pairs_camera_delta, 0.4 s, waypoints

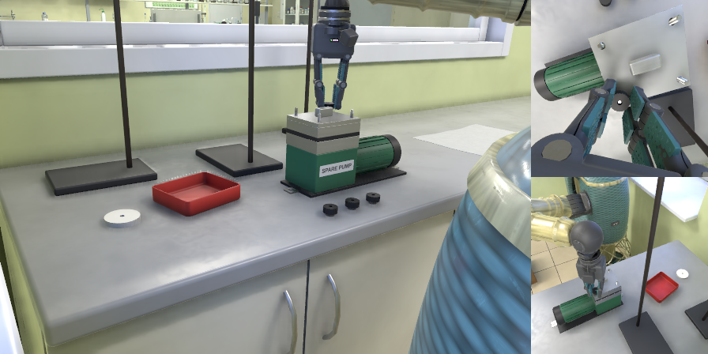R 131 -163 943, -2 94 33, -100 -2 -1, 21. Camera 320, 2 -95 -32

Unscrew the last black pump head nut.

position x=-1 y=+2 z=+1 rotation rx=+0.3 ry=-15.3 rz=-5.2 grip=+15
